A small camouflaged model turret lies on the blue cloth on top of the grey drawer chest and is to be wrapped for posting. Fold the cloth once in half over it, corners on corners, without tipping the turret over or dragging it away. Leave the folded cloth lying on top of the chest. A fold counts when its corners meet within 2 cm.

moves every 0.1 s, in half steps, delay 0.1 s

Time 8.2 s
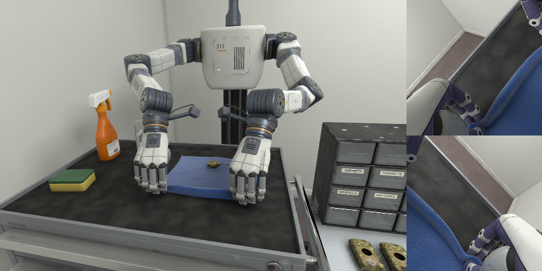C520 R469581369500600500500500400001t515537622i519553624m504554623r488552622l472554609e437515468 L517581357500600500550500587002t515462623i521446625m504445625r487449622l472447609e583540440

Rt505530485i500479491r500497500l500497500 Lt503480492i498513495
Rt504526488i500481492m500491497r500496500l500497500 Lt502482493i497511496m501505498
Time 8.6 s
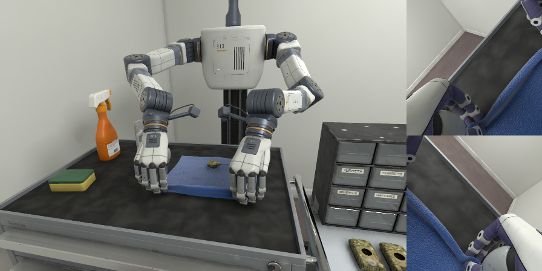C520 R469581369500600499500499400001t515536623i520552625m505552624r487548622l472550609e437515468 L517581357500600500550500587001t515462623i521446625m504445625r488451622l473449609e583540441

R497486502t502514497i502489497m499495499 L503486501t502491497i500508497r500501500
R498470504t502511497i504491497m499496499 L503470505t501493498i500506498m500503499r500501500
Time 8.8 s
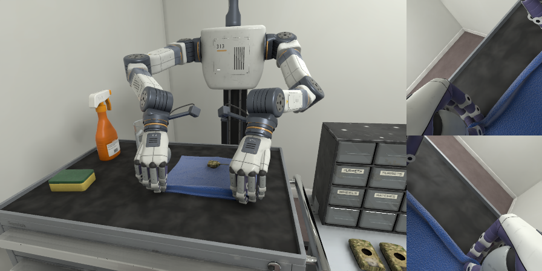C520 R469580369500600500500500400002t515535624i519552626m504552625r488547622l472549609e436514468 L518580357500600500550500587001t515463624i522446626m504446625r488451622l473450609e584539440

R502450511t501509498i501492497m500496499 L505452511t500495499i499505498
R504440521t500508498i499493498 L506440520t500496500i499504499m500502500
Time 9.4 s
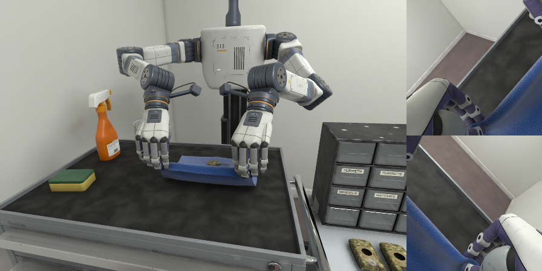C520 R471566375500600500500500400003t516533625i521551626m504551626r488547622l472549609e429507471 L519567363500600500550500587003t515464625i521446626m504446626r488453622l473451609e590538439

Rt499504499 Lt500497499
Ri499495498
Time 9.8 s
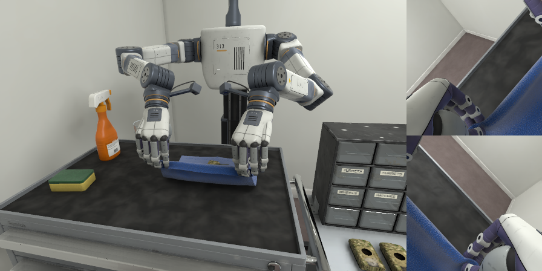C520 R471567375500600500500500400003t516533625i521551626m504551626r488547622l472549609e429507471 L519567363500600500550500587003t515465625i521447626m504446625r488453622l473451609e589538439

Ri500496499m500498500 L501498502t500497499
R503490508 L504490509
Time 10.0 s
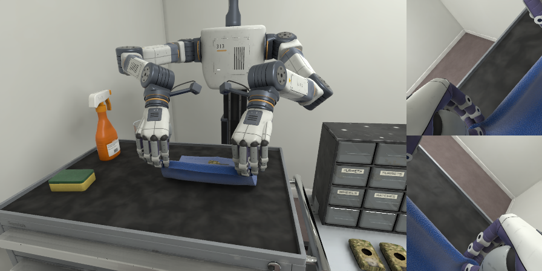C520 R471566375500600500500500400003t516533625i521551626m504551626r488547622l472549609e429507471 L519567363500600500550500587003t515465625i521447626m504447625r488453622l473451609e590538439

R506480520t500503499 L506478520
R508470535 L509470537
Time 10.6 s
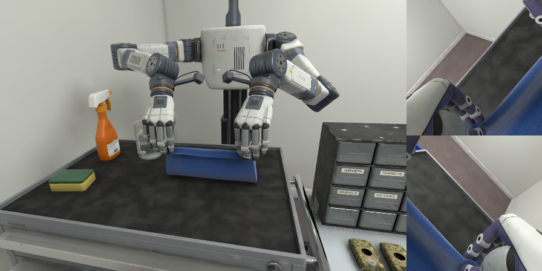C520 R473561385500600499500499400003t516532625i521550626m504550626r488547622l472549609e424503475 L522561374500600499550501587003t515465625i521447626m504447625r488453622l473451609e596540441

R515530560 L518528562
R515544552 L515542557
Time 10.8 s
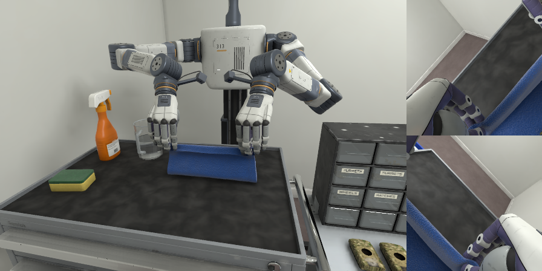C520 R475562391500600499500499400003t516532625i521550626m504551626r488547622l472549609e421503478 L524562380500600500550500587003t515465625i521447626m504447625r488453622l473451609e600543443

R511550543 L513550549
R509552532 L509554537
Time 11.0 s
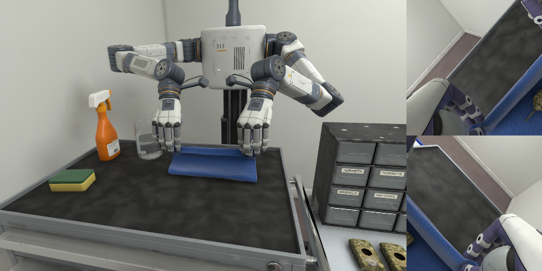C520 R476566396500600500500500400003t516532625i521550626m504551626r488547622l472549609e419505480 L525566386500600500550500587003t515465625i521447626m504447625r488453622l473451609e604546446

R506548525 L507550526m500501500
R504540517 L504540517
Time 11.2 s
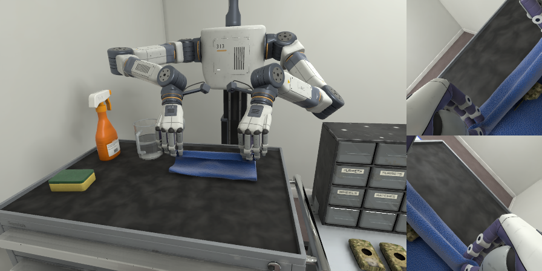C520 R477572400500600500500500400003t516532625i521550626m504551626r488547622l472549609e418509481 L526572389500600500550500587003t515465625i521447626m504447625r488453622l473451609e607551450

R501530509 L504530509
R500516504 L502518506e508502505
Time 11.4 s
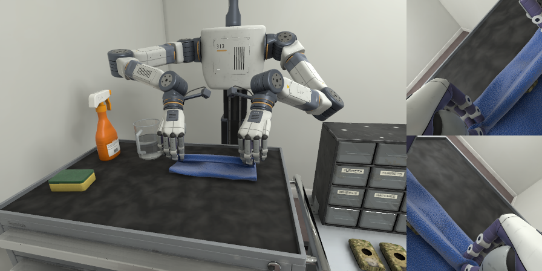C520 R478575401500600500500500400003t516532625i521550626m504551626r488547622l472549609e418509481 L527575390500600500550500587003t515465625i521447626m504447626r488453622l473451609e607552451

hold
hold
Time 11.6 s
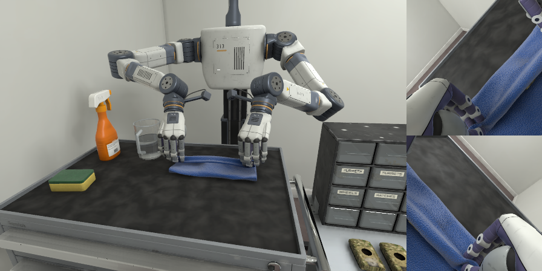C520 R478576401500600500500500400003t516532625i521550626m504551626r488547622l472549609e418510482 L527576391500600500550500587003t515465625i521447626m504447626r488453622l473451609e608552451

hold
Rt499501500i500501500m500502500r499504501l499503501 Lt500500501i500499501m500497501r499496501l498497501
Rt499485502i501521504m499522504r498520504l495521503 Lt499517503i501480504m500481504r498479505l495483503
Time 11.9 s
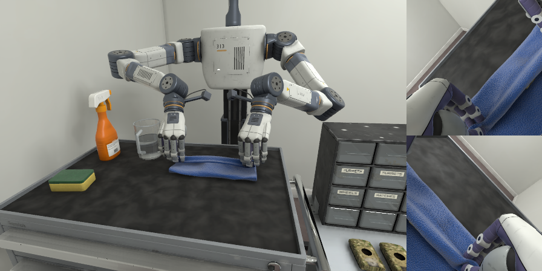C520 R478576401500600500500500400003t516532625i521550626m504551626r488547622l472549609e418510482 L527576391500600500550500587003t515465625i521447626m504447626r488453622l473451609e608552451

Rt499465500i500546502m500545502r496548503l497543498 Lt500538501i500461502m500461503r498453503l496460500
R500500500t500461497i499547499m501544499r498548500l502547492 Lt500542497i499459498m500453498r499449498l501452492
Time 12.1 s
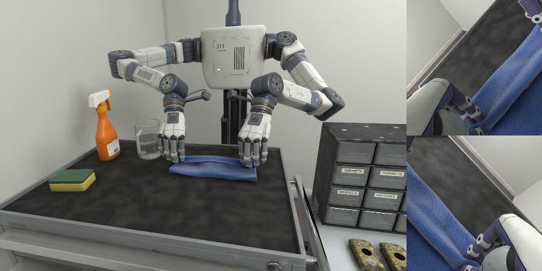C520 R478576401500600500500500400012t515528626i522554627m503557627r486554624l470556611e418510482 L527576391500600500550500587014t515470626i522441628m504440628r486446624l470445611e608552451

Rt500472496m501527497r502531497l504530491 Lt501529495r502466495l504467491
Ri500516496m500515497r504514496l503513494 L500500500i500482495r502484496l504488495
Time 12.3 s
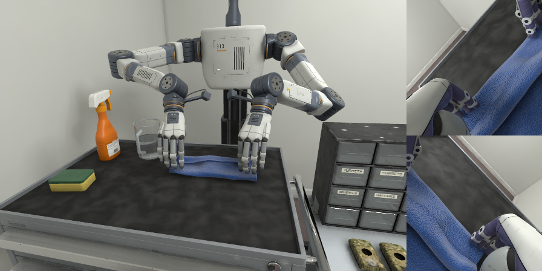C520 R478576401500600500500500400084t515496625i521595627m504596628r484596625l470597606e418510482 L527576391500600500550500587084t515504625i521408628m504402628r485402624l469406608e608552451

Rr503508497l501504497 Ll501493496
hold
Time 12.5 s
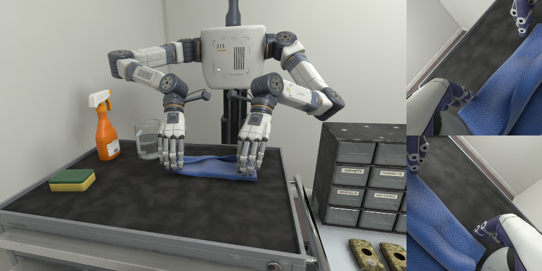C520 R478576401500600500500500400096t515489623i521603625m504604626r487603623l472602604e418510482 L527576391500600500550500587096t515511623i521400626m504394626r487394622l471399604e608552451

Rm500501499
hold
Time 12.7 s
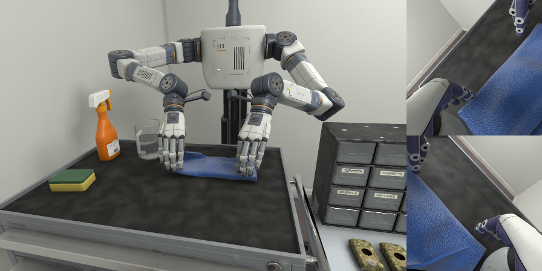C520 R478576401500600500500500400096t515488623i521605624m504606626r488606622l472602604e418510482 L527576391500600500550500587096t515512623i521399626m504394626r487393622l472398604e608552451

hold
hold
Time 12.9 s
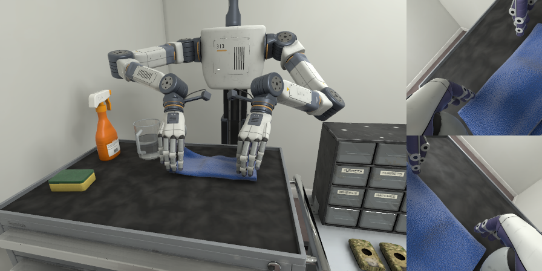C520 R478576401500600500500500400096t515488623i521605624m504606625r488607622l472602603e418510482 L527576391500600500550500587096t515512623i521399626m504393626r487393622l472398604e608552451

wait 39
R500502500 L500502500
R500504500 L500504500
R498506501l500502499 L500506500
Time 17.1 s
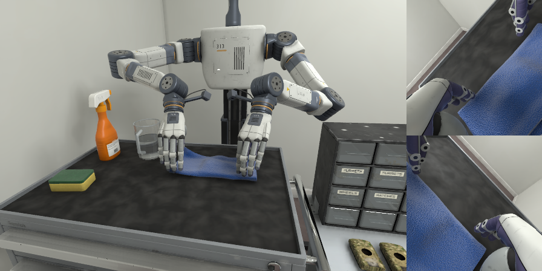C520 R478577401500600500500500400096t515488623i521605624m504606625r488607622l472603603e418511482 L527577391500600500550500587096t515512623i521399626m504393626r487393622l472398604e608552451

R500506504 L500506504
R503504512 L503504512
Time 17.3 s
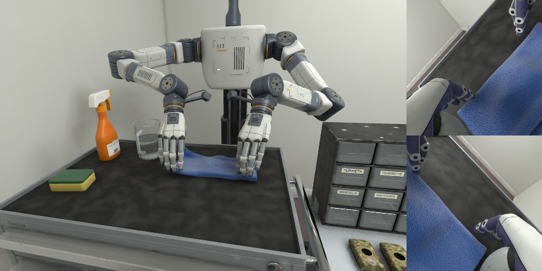C520 R478577401500600500500500400096t515488623i521605624m504606625r488607622l472603603e418511482 L527577391500600500550500587096t515512623i521399626m504393626r487393622l472398604e608552452

R507502522 L507504522
R508502531 L510502530
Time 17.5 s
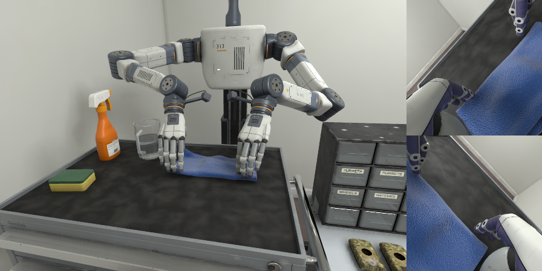C520 R478578402500600500500500400096t515488623i521605624m504606625r488607622l472604602e417511482 L527577392500600500550500587096t515512623i521399626m504393626r487393622l472398604e609552452

R508502535 L509500537
R510502541 L511500538
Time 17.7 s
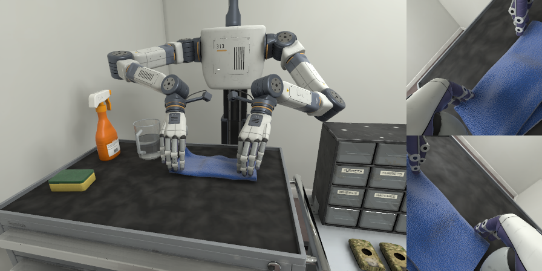C520 R478578405500600500500500400096t515488623i521605624m504606625r488607622l472604602e416511483 L528578395500600500550500587096t515512623i521399626m504393626r487393622l472398604e610553453

R511500543 L510500541
R512500545 L511500543
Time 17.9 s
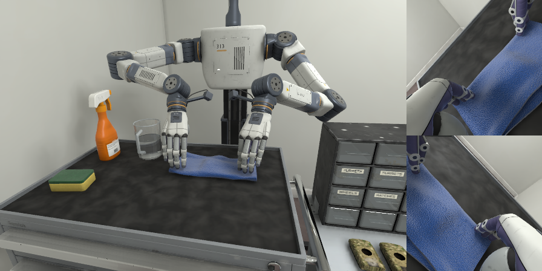C520 R480578409500600500500500400096t515488623i521605624m504606625r488607622l472604602e415512485 L529578399500600500550500587096t515512623i521399626m504393626r487393622l472398604e613555456

R511500543 L512500545
R511498543 L513498542
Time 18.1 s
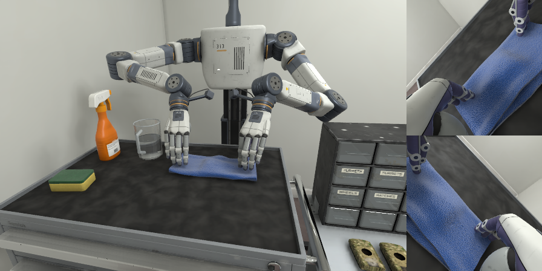C520 R481578414500600500500500400096t515488623i521605624m504606625r488607622l472604602e413512486 L530578403500600500550500587096t515512623i521399626m504393626r487393622l472398604e615555457

R511490538 L511490538
R509474532 L509474532
